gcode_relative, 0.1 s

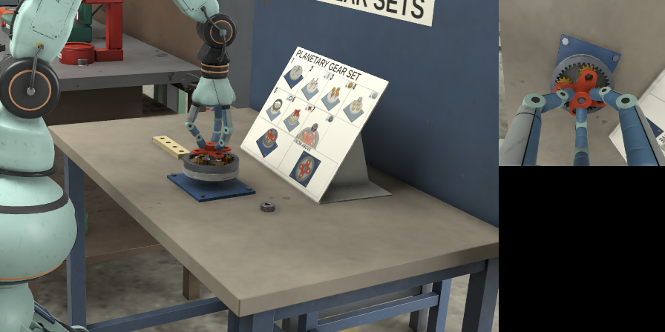R 354 -59 103, 0 0 -100, 97 -23 0, 26, tips 0 -21 146, 18 11 146, -19 10 147. Base. Camera -443 -1565 619, 49 82 -32, 87 -50 5

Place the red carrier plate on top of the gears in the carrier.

G91 G1 X-0.1 Y-0.2 Z-2.9 A0.0 B0.0 C0.0 S11.8
